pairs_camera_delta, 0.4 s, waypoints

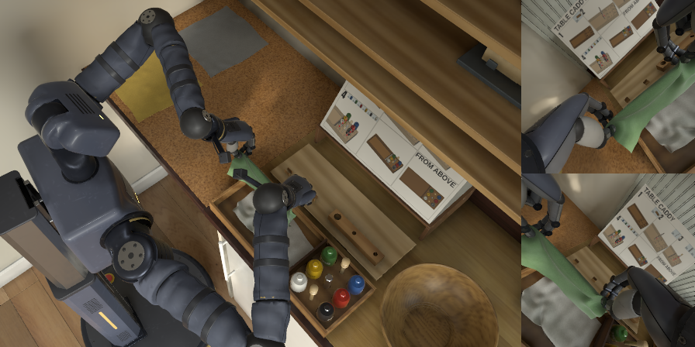R 75 73 1286, 1 50 87, 63 -68 38, 0, tips 17 45 122, 24 58 125, 6 54 124, -10 43 56, -22 42 51. L -53 -53 1361, -1 50 87, -85 45 -26, 0, tips 17 -42 122, 24 -57 125, 6 -54 124, -10 -43 56, -22 -42 51. Base. Camera 1332, 0 -50 -87

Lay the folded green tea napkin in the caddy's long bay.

R: position x=-17 y=+69 z=-30 rotation rx=-0.3 ry=+0.1 rz=+0.8 thumb thumb_x=+1 thumb_y=+17 thumb_z=-8 index index_x=-3 index_y=-12 index_z=-5 middle middle_x=+0 middle_y=-8 middle_z=-4 ring ring_x=+0 ring_y=+0 ring_z=+0 little little_x=+1 little_y=-1 little_z=+1 | L: position x=-15 y=+66 z=-29 rotation rx=+0.0 ry=+0.6 rz=+0.9 thumb thumb_x=+0 thumb_y=-15 thumb_z=-7 index index_x=-2 index_y=+10 index_z=-4 middle middle_x=-1 middle_y=+7 middle_z=-4 ring ring_x=+0 ring_y=+0 ring_z=+0 little little_x=+1 little_y=+1 little_z=+1 | base forward=+0 left=+0 turn_left=+0.0
